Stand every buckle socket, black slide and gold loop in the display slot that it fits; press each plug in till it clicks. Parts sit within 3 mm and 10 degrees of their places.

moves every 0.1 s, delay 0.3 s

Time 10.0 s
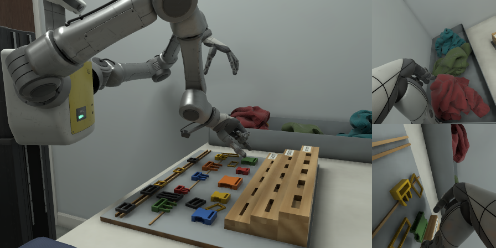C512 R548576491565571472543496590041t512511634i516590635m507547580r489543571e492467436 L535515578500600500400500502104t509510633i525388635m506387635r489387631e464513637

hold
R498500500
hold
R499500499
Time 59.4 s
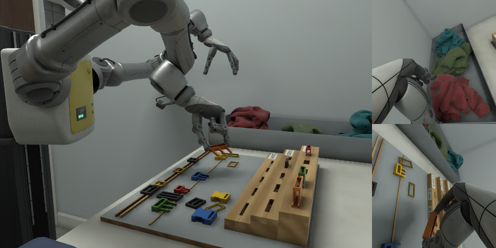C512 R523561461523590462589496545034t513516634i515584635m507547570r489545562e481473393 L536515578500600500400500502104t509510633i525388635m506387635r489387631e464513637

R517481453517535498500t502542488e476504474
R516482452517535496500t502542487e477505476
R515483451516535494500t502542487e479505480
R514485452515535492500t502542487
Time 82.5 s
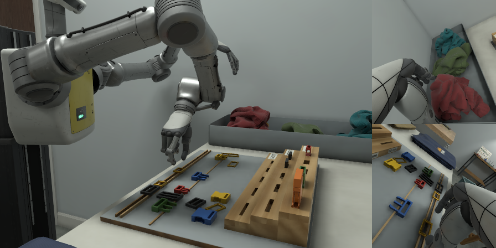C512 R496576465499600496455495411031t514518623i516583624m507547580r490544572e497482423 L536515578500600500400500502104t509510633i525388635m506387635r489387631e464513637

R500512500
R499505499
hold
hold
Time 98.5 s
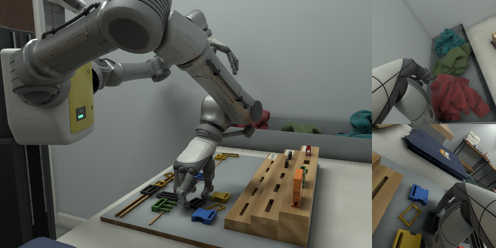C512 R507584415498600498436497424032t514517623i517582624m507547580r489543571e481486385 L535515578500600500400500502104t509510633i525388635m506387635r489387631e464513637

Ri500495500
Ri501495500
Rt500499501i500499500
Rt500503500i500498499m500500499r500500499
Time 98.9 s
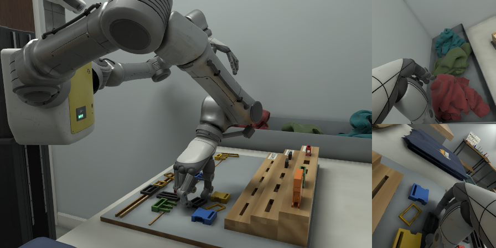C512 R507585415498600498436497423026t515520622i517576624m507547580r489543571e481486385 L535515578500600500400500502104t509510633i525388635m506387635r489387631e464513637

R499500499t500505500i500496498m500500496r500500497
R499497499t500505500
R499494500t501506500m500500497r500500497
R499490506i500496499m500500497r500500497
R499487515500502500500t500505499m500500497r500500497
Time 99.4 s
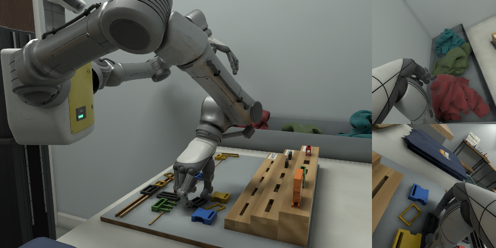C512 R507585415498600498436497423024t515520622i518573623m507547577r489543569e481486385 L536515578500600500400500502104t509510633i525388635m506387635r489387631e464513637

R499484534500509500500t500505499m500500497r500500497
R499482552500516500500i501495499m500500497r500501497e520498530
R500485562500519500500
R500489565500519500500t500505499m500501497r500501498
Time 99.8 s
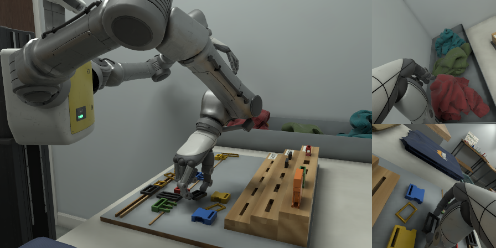C512 R507580419498600498434497425023t515521622i517574623m507547574r489543566e481484386 L535515577500600500400500502104t509510633i525388635m506387635r489387631e464513637

R499494566500518500500
R499497566500518500500t500505499r500501499
R499500566501518500500e520512541
R499503565501518500500e517512540
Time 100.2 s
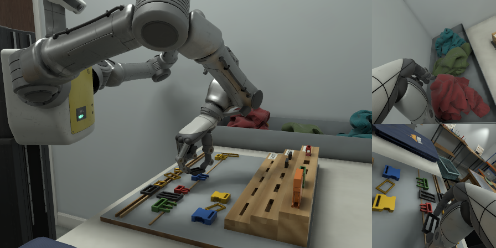C512 R507575445497600497416496445023t515521622i518573624m507548570r489544563e489484399 L536515578500600500400500502104t509510633i525388635m506387635r489387631e464513637

R499509563501518500500e516519539
R499515559501518500500e514523537
R499517540501512499500
R499516520
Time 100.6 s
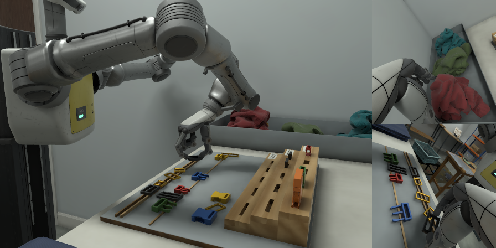C512 R506575473496600497405495469024t515521622i518573624m507548569r489545562e497489417 L536515578500600500400500502104t509510633i525388635m506387635r489387631e464513637

R499510507502501499500
hold
hold
hold
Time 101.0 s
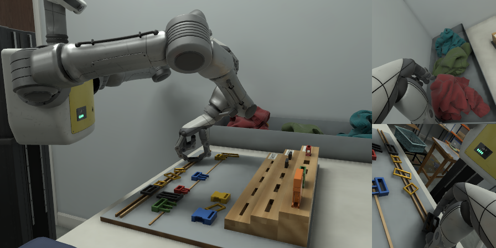C512 R506582488496600498402495482024t515521622i518573624m507548569r489545562e501496428 L536515578500600500400500502104t509510633i525388635m506387635r489387631e464513637

Rt500504500i500496499
Rt500501500i500499500
Rt500499500i500501500
R499499499
Rt500499500i500501500
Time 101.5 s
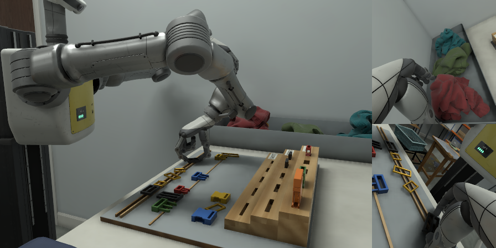C512 R506583488496600499402496482024t515521622i518573624m507548569r489545562e502497428 L536515578500600500400500502104t509510633i525388635m506387635r489387631e464513637

Rt500499500i500501500
Rt500497502i500503500
Rt498494505i499508500m500499503r500499503
R499499499i499510503m500499506r500499506
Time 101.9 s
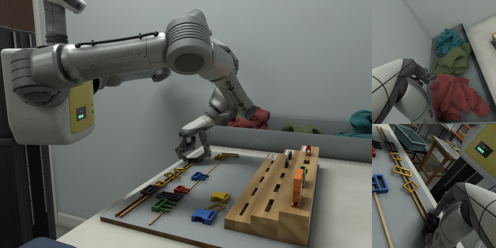C512 R506583488496600499402496482026t515520622i518575624m507548569r489545562e502496428 L536515578500600500400500502104t509510633i525388635m506387635r489387631e464513637

Rt499498502m500499508r500499506
Rm500500506r500499505
Rt501501499m500500504r500500503
Rm500500503r500500502
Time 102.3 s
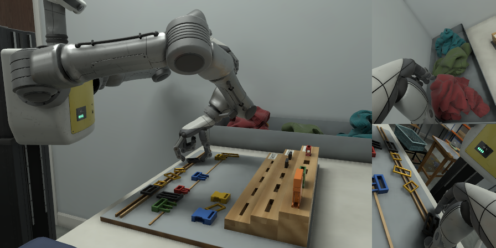C512 R506582488496600499402496482035t513515626i517582625m507547572r489544565e502496428 L536515578500600500400500502104t509510633i525388635m506387635r489387631e464513637

R499499499r500500502
R500496499
R503484502500502500500
R508473505500508500500
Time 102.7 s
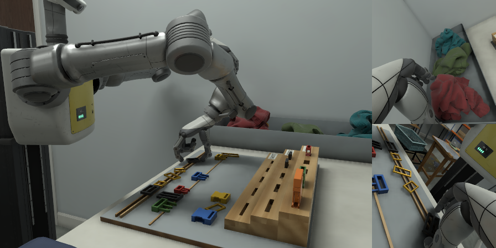C512 R506582488496600499402496482035t514516626i516586627m507547579r489544570e501496428 L536515578500600500400500502104t509510633i525388635m506387635r489387631e464513637

R516473508501522500500
R522479511501536501500
R527486514501544501500
R531490516501545501500e498505486
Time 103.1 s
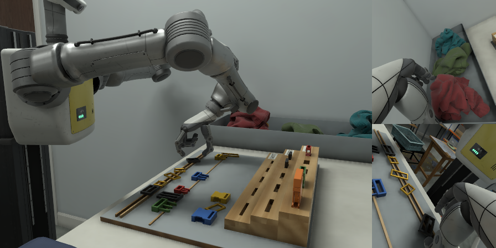C512 R508577489496600499401496487035t514515626i516586627m507547580r489543572e501494428 L536515578500600500400500502104t509510633i525388635m506387635r489387631e464513637

R532495518502545501500e498505487
R532500518502545500500
R531504517502545500500
R530507516502545500500
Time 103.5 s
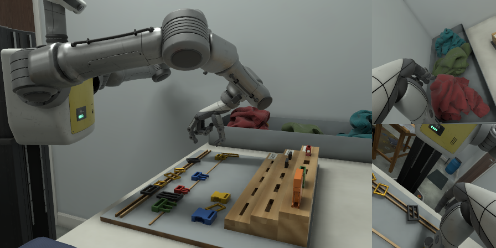C512 R519570496495600502410494543035t514515626i516586627m507547580r489543572e500494422 L536515577500600500400500502104t509510633i525388635m506387635r489387631e464513637

R526511514502546500500
R520514511502545500500
R512514507502537499500
R506512503501526499500
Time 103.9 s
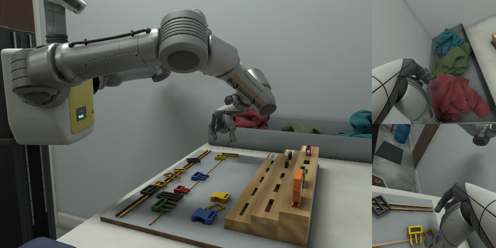C512 R532571504496600506454493589035t514515626i516586627m507547580r489543572e499495416 L536515578500600500400500502104t509510633i525388635m506387635r489387631e464513637

R502507501501514499500
hold
hold
hold
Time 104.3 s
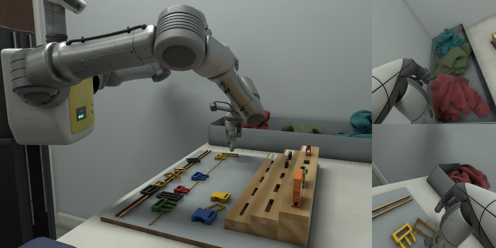C512 R538576508499600509502491600035t514515626i516586627m507547580r489543572e497493413 L535515578500600500400500502104t509510633i525388635m506387635r489387631e464513637

hold
hold
hold
R498499499
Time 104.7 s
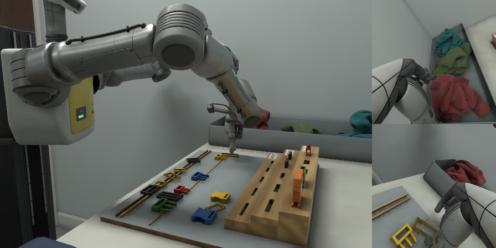C512 R539578508500600509510491599035t514515626i516586627m507547580r489543572e497493412 L536515578500600500400500502104t509510633i525388635m506387635r489387631e464513637

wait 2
R499499499
hold
R499503499t501503497i500496497
R500511498500501500500t501505497i500495497
R500516498t501504497i500495497
R500514499i500497499
R499509499
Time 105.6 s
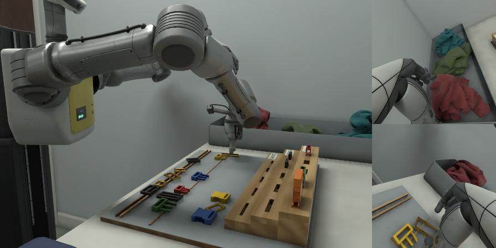C512 R539578508500600509510491599034t514516625i516585626m507547580r489543572e497494412 L536515578500600500400500502104t509510633i525388635m506387635r489387631e464513637

Rt500501500
Rt500499501i500499500
Rt500502500i501496499m500500498r500500498
Rt500504500i501495499m500500496r500500497
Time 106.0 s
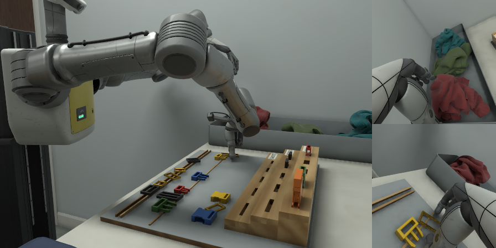C512 R539584507500600509510491599028t515520622i517580623m507547580r489543572e498498412 L536515578500600500400500502104t509510633i525388635m506387635r489387631e464513637

Rt500504499r500500497
Rt500505499i500496499m500500497r500500497
Rt500504499i500496499m500500497r500500497
Rt500504500i500496500m500500497r500500497
Rt500500501i500501502m500500505r500500504
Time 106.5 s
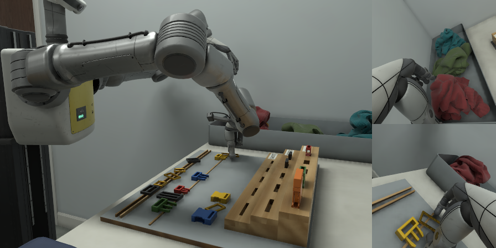C512 R539584507500600509510491599023t515523622i518575623m507547577r490543569e498498412 L536515578500600500400500502104t509510633i525388635m506387635r489387631e464513637

Rt500502501i500499502
Rt500504500i500497501
Rt501505500i501495500
Rt501505500i501495500
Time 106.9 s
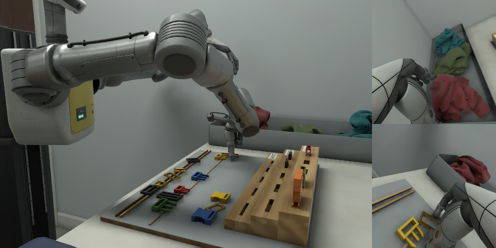C512 R539584507500600509510491599017t516527622i518571623m507547575r490543567e498498412 L536515578500600500400500502104t509510633i525388635m506387635r489387631e464513637

Rt501505500i501495500
Rt500501500i500498500
Rt500502499i500497498m500500499
Rt500504499i500495498m500500496r500500497
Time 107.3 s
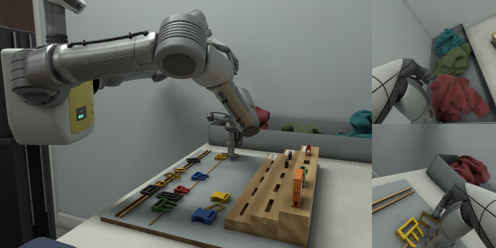C512 R539584507500600509510491599011t516531622i519568624m507547580r490544571e498498412 L536515578500600500400500502104t509510633i525388635m506387635r489387631e464513637

hold
R499498500t500505499m500500497r500500497
R499495499t500505499m500500497r500500497
R498490500t500505499m500500497r500500497
R495486501t500505499i501495498m500500497r500500497
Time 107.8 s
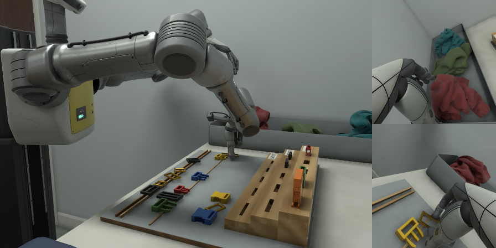C512 R539584507500600509510491599010t517531622i518567624m507547576r490544568e498498412 L536515578500600500400500502104t509510633i525388635m506387635r489387631e464513637

R485482506499493498500t500505499m500500497r500501497
R471479513498481496500
R460485518498473495500t500505498m500501497r500501498
R457502520498471494500
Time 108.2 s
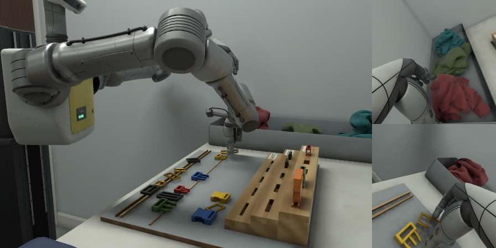C512 R538580508500600509509491599010t517532623i518567624m507547573r490544565e498495412 L536515578500600500400500502104t509510633i525388635m506387635r489387631e464513637

R465515515499477495500t500505498r499501499
R480518508500488498500
R492513502
R497506500
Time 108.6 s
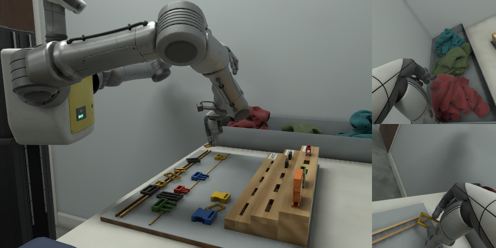C512 R522577515506600507472495596010t517532622i518567624m507548570r489545562e498491416 L535515578500600500400500502104t509510633i525388635m506387635r489387631e464513637

hold
hold
hold
Rt500502499i500497499
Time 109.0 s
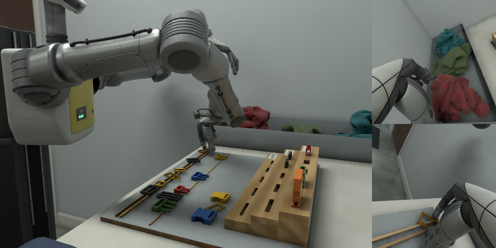C512 R519582517506599508467495594010t517532622i518567624m507548570r489546562e499495418 L536515577500600500400500502104t509510633i525388635m506387635r489387631e464513637

Rt500499500i500499500
Ri500501500
Rt500499500
Rt500498500i500504500m500500502r500499501
Rt499495500i499507500m500499506r500499505
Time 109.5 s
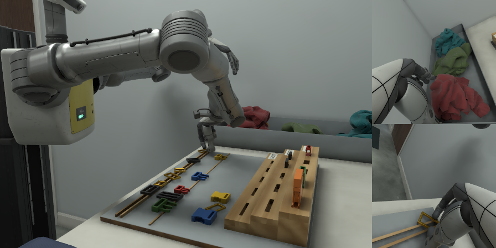C512 R519582517506599508467495594010t517531622i518567624m507548570r489546562e499495418 L536515578500600500400500502104t509510633i525388635m506387635r489387631e464513637

Rt499492500i499509500m500499508r500499506
Rt499492500i499509499r501499506
Rt499495500m500500504r501499504
Rt500498500m500500503r500499503
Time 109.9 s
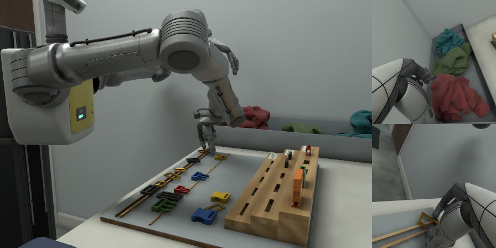C512 R519582517506599508467495594014t516529622i518571624m507548572r489545564e499495418 L536515578500600500400500502104t509510633i525388635m506387635r489387631e464513637

Rr500500502
hold
hold
R499498499
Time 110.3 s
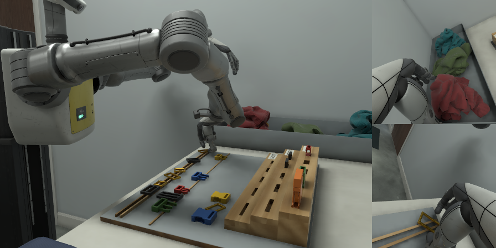C512 R519582517506599508467495594026t515522622i517580623m507547580r489543571e499495418 L536515578500600500400500502104t509510633i525388635m506387635r489387631e464513637

R498490496
R495477490
R489469478500496500500
R481469463499490501500
R476474451499486502500
R474481445499484503500
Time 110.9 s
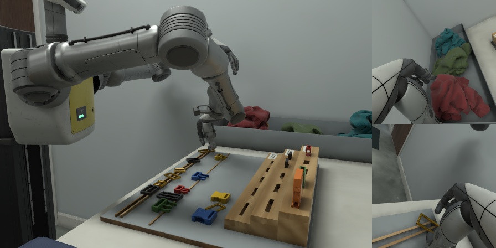C512 R519578515506599508467495594026t515522622i517580623m507547580r489544571e498492416 L536515578500600500400500502104t509510633i525388635m506387635r489387631e464513637

R474487443499484503500
R473492442499485502500
R472496442498486502500e475496464
R471499441498486502500e474497467
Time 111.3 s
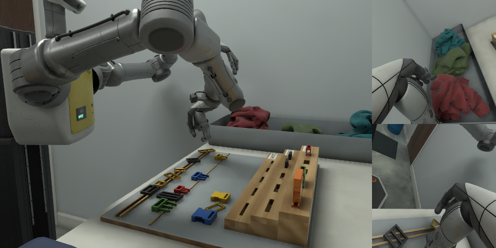C512 R510567497504600508451495587026t515522622i517580623m507547580r489544571e490486400 L535515578500600500400500502104t509510633i525388635m506387635r489387631e464513637

R472502442498486502500e474500469
R472506442498485503500e474503471
R473511443497484503500e477504476
R474516445497482502500e481506480
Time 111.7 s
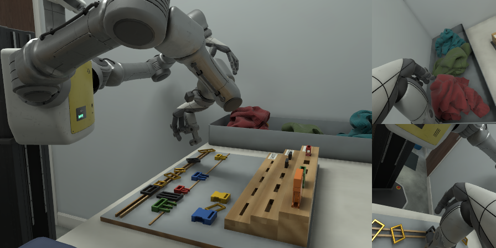C512 R499565473501600507434495575026t515522622i517580623m507547580r489544571e479484384 L535515578500600500400500502104t509510633i525388635m506387635r489387631e464513637

R478520455497482502500e490507488
R485522470498484502500
R492518484498489502500
R496510494498495501500
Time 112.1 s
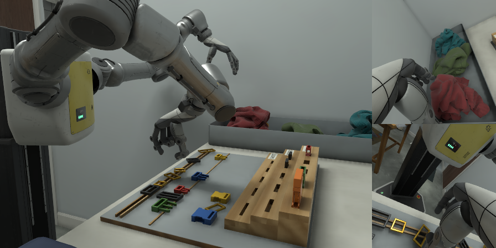C512 R489569449498600505419495558026t515522622i517580623m507547580r489544571e468485372 L536515577500600500400500502104t509510633i525388635m506387635r489387631e464513637

hold
hold
hold
R500508500
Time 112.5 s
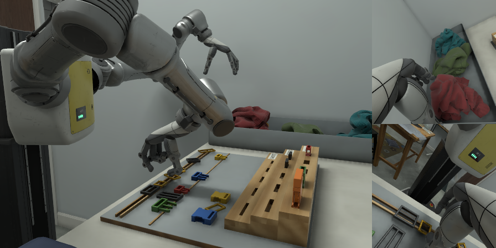C512 R485576440495600502411495545026t515522622i517580623m507547580r489544571e468488370 L536515577500600500400500502104t509510633i525388635m506387635r489387631e464513637

R501516500
R500517500
R499512500
hold
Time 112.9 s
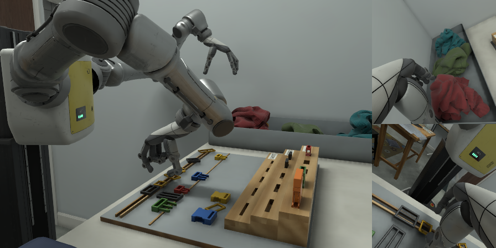C512 R485577440495600502411495545026t515522622i517580623m507547580r489544571e469489371 L535515577500600500400500502104t509510633i525388635m506387635r489387631e464513637

R499501500
hold
hold
hold
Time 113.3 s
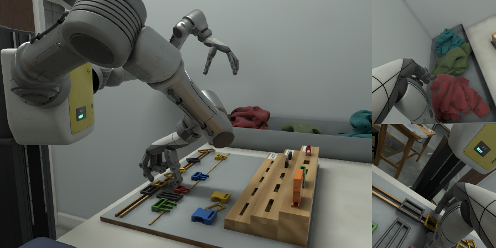C512 R485583440495600502411495545026t515522622i517580623m507547580r489544571e471492371 L536515577500600500400500502104t509510633i525388635m506387635r489387631e464513637

hold
Rt501503500i500497500
Rt501505500i500496500
Ri500496500
Rt501504500i501496500
Rt501504500i501496500
Rt501504500i501496501
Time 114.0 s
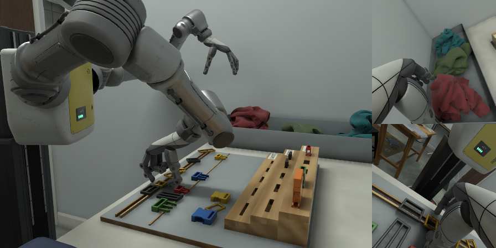C512 R485583440495600502411495545021t516525622i517577623m507547580r489544571e471492371 L536515577500600500400500502104t509510633i525388635m506387635r489387631e464513637

Rt501504500i500496500
Rt501504500i500496500
Rt501504500i500495500
Rt501504500
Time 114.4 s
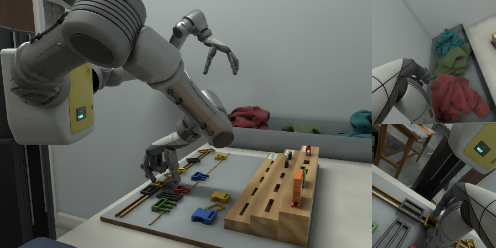C512 R485583440495600502411495545014t516530622i518572624m507547580r489544571e471492371 L536515577500600500400500502104t509510633i525388635m506387635r489387631e464513637

Rt500499500i499500500
Rt500503499i500497498m500500499r500500499
Rt500505499i501495498m500500496r500500497
Rt500505499
R499498500t500505499m500500497r500500497
R499495500t500505499m500500497r500500497
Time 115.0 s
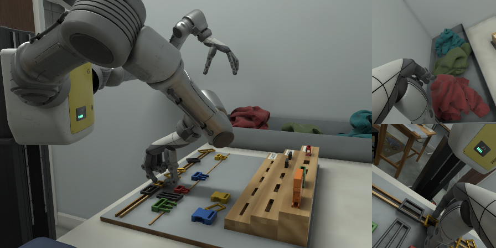C512 R485583440495600502411495545009t517533622i518569624m507547580r489544571e471492371 L536515577500600500400500502104t509510633i525388635m506387635r489387631e464513637

R498491498m500500497r500500497
R496488494m500500497r500500497
R492486486500491500500m500500497r500501497
R487484476500475500500
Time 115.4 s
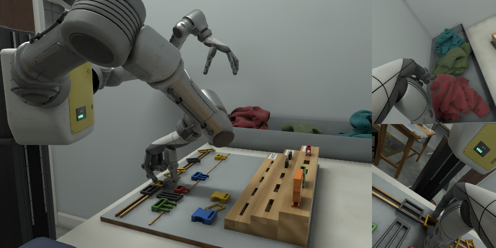C512 R485582440495600502411495545009t517533622i518568624m507547575r489544567e470491371 L536515577500600500400500502104t509510633i525388635m506387635r489387631e464513637

R484486468500465500500m500501497r500501498e497488502
R482491463499462500500e495489500
R480496461499462500500e493492498
R479500460499461501500e491494495
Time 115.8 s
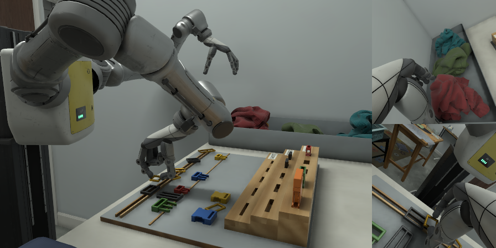C512 R482576435496600502405495530009t517533623i518568624m507547572r489545563e467488369 L535515577500600500400500502104t509510633i525388635m506387635r489387631e464513637

R480506461499462501500e491498494
R482512464499463501500e493500495
R486516472498470500500
R491517483498484500500
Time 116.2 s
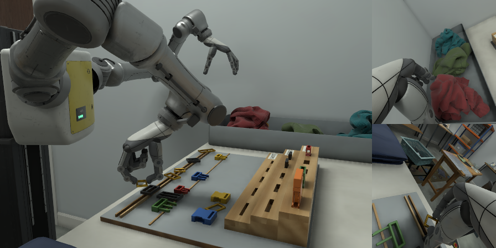C512 R475574418496600500403496476009t517533623i518568624m507548570r489545562e462484367 L536515577500600500400500502104t509510633i525388635m506387635r489387631e464513637

R495513492
R498506497
hold
hold
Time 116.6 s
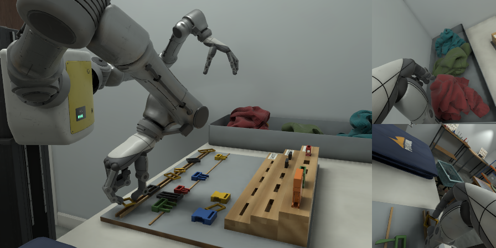C512 R469581407497600497420496440009t517533623i518568624m507548570r489545562e459485365 L535515577500600500400500502104t509510633i525388635m506387635r489387631e464513637

hold
hold
Rt500502499i500498499
Rt500501500i500499500
Rt500499500i500501500
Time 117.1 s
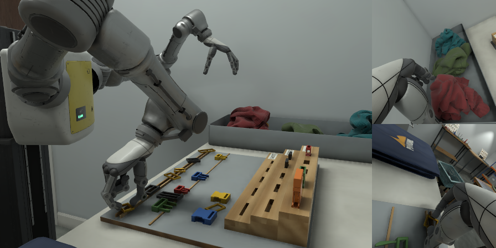C512 R469582406496600496420495440009t517533623i518568624m507548570r489545562e460486365 L535515577500600500400500502104t509510633i525388635m506387635r489387631e464513637

hold
Rt500498500i500502500
Rt499496500i499504500m500499504r500499503
Rt499493500i499507500m500500506r500499506
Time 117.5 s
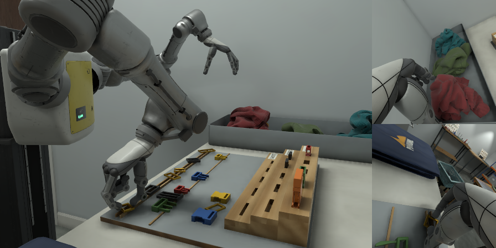C512 R469582406496600496420495440010t517533623i518569624m507548570r489545562e460486365 L536515577500600500400500502104t509510633i525388635m506387635r489387631e464513637

Rt499492500i499508500m500500507r500499506
Rm500500506r500500505
Rm499499504r500500503
Rm499499503r500500502
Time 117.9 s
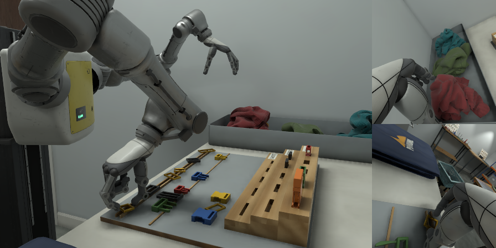C512 R469582406496600496420495440018t516528623i517574624m507548574r489544567e460486365 L536515577500600500400500502104t509510633i525388635m506387635r489387631e464513637

hold
R499499500m500500501r500500501
R499498500
R499491500
R499480500
